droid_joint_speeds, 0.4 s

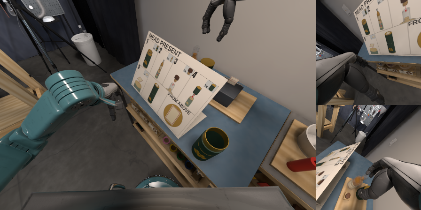R joints 106 42 -66 90 80 -84 23, 588 -199 323, -1 0 -100, 91 41 -1, 51, tips 15 14 124, 21 79 126, 4 81 125. L joints 47 34 -41 139 27 -113 58, 433 159 125, 0 0 -100, -100 0 0, 96, tips 15 12 123, 21 -106 124, 4 -106 125. Torso joints 255. Base. Camera 162 -2 499, 58 -1 -81, -2 -100 0

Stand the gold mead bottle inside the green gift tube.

[-0.17, -0.51, 0.02, -1.23, 0.22, 0.34, -1.33, 0.57, -0.001, 0.004, -0.002, 0.000, 0.000, -0.001, 0.000, -0.007, 0.001, 0.01, -0.01, 0.01, 0.01, 0.01, -0.02, 0.00, 0.00, 0.000, 0.000, 0.000, 0.000, 0.000, 0.000, 0.000, 0.000, 0.000, -0.004, 0.000, 0.000, 0.000]
